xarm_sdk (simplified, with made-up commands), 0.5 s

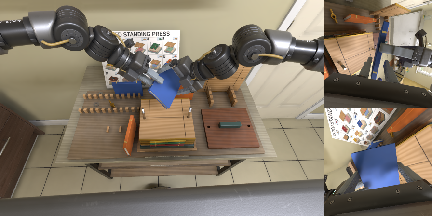R 527 -56 272, 32 64 -70, -32 -62 -71, 105. L 506 -5 301, -9 -72 -69, -32 -64 70, 34. Base. Camera 120 -4 721, 55 -3 -84, -6 -100 0
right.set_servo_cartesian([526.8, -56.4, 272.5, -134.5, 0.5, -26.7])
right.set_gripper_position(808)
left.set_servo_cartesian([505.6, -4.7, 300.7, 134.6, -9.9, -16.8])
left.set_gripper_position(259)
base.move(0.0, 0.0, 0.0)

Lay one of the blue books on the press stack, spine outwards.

right.set_servo_cartesian([527.1, -59.5, 269.0, -135.6, 1.0, -28.0])
right.set_gripper_position(724)
left.set_servo_cartesian([508.5, 4.6, 305.8, 134.6, -10.1, -17.2])
